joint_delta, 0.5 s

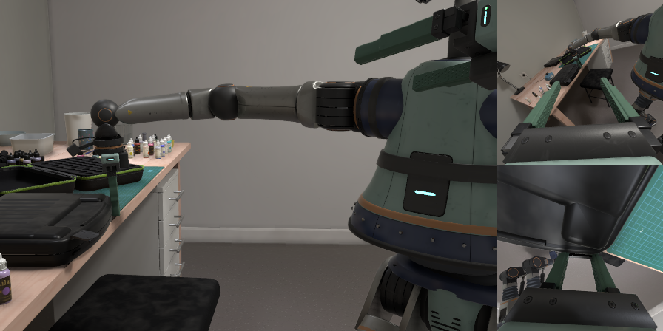R joints 89 86 -96 54 -86 88 -1, 303 -689 25, -6 3 -100, -53 -85 0, 37. L joints 70 33 -30 82 -49 89 -65, 439 82 351, -24 -95 -21, -90 30 -32, 80. Torso joints 264. Camera 948 333 340, -73 -66 -17, -68 74 1

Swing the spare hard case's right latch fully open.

R487419493362512591443490
